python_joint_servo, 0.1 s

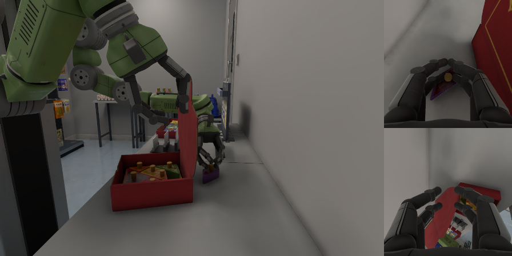R joints 16 -12 78 68 93 -151 -142, 540 -210 1029, 37 38 -85, -80 -33 -50, 24, tips 18 -20 146, 18 20 147, -18 20 147, -18 -20 146. L joints 6 -5 64 30 76 -93 36, 595 64 820, 26 -71 -66, -94 -34 0, 0, tips 18 6 147, 18 -8 147, -18 -15 147, -18 17 147. Torso joints 672. Base. Camera 654 -579 1083, -19 96 -23, 98 20 1
right.servo_j([0.285, -0.203, 1.354, 1.186, 1.623, -2.630, -2.478])
right.gripper.move(0.024)
right.move_thumb(0.018, -0.020, 0.146)
right.move_index(0.018, 0.020, 0.147)
right.move_middle(-0.018, 0.020, 0.147)
right.move_ring(-0.018, -0.020, 0.146)
left.servo_j([0.099, -0.092, 1.112, 0.516, 1.329, -1.624, 0.621])
left.gripper.move(0.000)
left.move_thumb(0.018, 0.006, 0.147)
left.move_index(0.018, -0.008, 0.147)
left.move_middle(-0.018, -0.015, 0.147)
left.move_ring(-0.018, 0.017, 0.147)
torso.move(0.672)
base.move(0.000, 0.000, 0.000)

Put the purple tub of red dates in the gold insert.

right.move_index(0.018, 0.020, 0.146)
right.move_middle(-0.018, 0.021, 0.147)
left.servo_j([0.099, -0.084, 1.117, 0.512, 1.331, -1.632, 0.631])
left.move_thumb(0.018, 0.003, 0.145)
left.move_index(0.018, -0.002, 0.144)
left.move_middle(-0.018, -0.006, 0.144)
left.move_ring(-0.018, 0.009, 0.144)
